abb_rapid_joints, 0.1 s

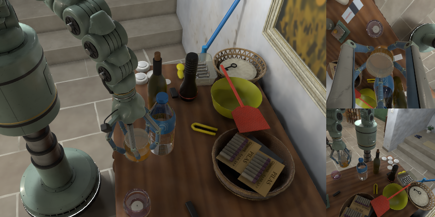R joints 75 18 -17 14 23 20 -134, 381 -474 204, 9 -10 -99, 22 97 -7, 76, tips 0 -42 191, 42 -14 191, 27 37 191, -26 36 191, -41 -13 191. Torso joints 290. Camera 284 -971 902, 23 64 -73, 95 -31 2
MoveAbsJ [75.5,17.8,-17.0,14.0,22.7,19.8,-133.7], vmax, fine, tool0;
g_MoveTo 75.9;
Set_thumb [0.0,-42.1,190.8];
Set_index [41.9,-13.6,190.9];
Set_middle [27.1,37.2,190.9];
Set_ring [-26.0,35.8,190.9];
Set_little [-40.5,-13.2,190.8];
Set_torso [289.6];

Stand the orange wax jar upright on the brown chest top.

MoveAbsJ [75.5,21.9,-15.9,9.6,14.2,21.3,-125.6], vmax, fine, tool0;
g_MoveTo 60.9;
Set_thumb [0.0,-8.0,179.8];
Set_index [-7.1,8.4,170.9];
Set_middle [-8.4,-6.8,170.0];
Set_ring [9.9,-7.1,169.9];
Set_little [6.5,7.8,171.8];
